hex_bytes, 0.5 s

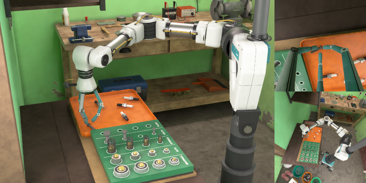R -215 773 1407, 0 100 0, 34 0 94, 23, tips 0 -18 199, 16 9 199, -16 9 199. Base. Camera 825, 0 41 91, 100 1 0

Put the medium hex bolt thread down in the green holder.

8038038F18007FA7E4DE3800800800800800800800800800800800800
